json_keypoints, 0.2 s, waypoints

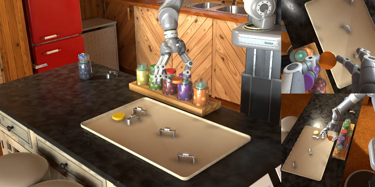R 502 -193 181, 21 27 -94, 80 -60 1, 52, tips 0 -39 176, 30 96 176, 0 35 178, -30 95 176. Base. Camera 1980 683 816, -75 -55 -38, -57 82 -5
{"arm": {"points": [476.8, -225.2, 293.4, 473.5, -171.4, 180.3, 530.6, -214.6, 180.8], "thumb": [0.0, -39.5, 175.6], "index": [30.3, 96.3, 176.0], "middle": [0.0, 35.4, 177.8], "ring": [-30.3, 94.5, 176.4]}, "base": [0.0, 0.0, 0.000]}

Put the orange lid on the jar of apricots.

{"arm": {"points": [437.6, -199.6, 303.4, 432.1, -149.6, 190.7, 482.0, -177.4, 190.4], "thumb": [0.0, -25.7, 172.6], "index": [30.3, 96.8, 175.8], "middle": [0.0, 14.9, 172.7], "ring": [-30.3, 95.2, 175.7]}, "base": [0.9, 0.0, 0.000]}
